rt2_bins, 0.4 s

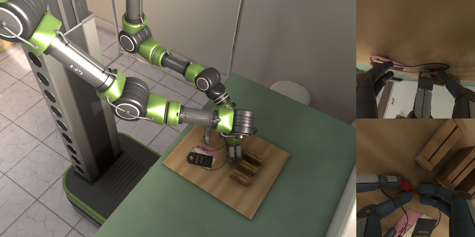R 567 97 830, 12 -9 -99, 70 -70 15, 11, tips 0 -14 128, 12 14 131, -12 14 131. L 520 114 851, 38 -64 -67, 82 57 -9, 90, tips 0 55 146, 12 -53 147, -12 -53 147. Base. Camera 786 -572 1865, -35 52 -78, 82 58 1

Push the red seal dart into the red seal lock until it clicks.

0 128 128 128 128 128 128 251 128 133 128 128 124 128 128 124 128 127 128 127 128 128 128 73 128 128 128 128 128 128 128 128 128 128 128 128
